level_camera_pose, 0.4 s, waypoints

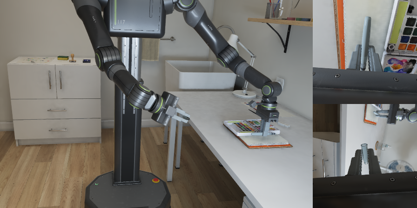R 126 375 1017, 82 46 35, 38 -88 27, 12. L 524 514 1241, -1 100 0, -19 0 98, 13. Camera 562, 2 31 95, 100 -5 0
R532594504582546535538412527012 L631628560499600500481500598013

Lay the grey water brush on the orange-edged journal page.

R531594504582546535538411527000 L631633560500600500481500598030
